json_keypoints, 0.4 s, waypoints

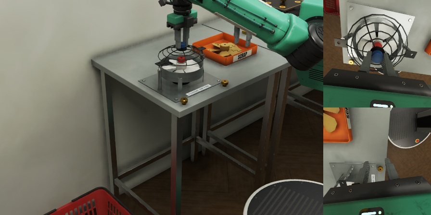R 398 20 151, 0 0 -100, -100 4 0, 38. L 559 195 162, 0 0 -100, -22 -97 1, 27. Base. Camera -287 1439 789, 52 -68 -52, -80 -60 0
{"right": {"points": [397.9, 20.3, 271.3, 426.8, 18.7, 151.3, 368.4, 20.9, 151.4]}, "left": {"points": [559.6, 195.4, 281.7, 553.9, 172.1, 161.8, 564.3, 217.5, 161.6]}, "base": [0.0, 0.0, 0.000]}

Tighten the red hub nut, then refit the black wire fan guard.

{"right": {"points": [397.4, 20.1, 270.6, 420.3, 37.7, 150.5, 374.6, 1.3, 150.7]}, "left": {"points": [560.8, 194.7, 266.7, 557.8, 184.4, 146.7, 562.3, 204.0, 146.6]}, "base": [0.1, 0.1, 0.000]}
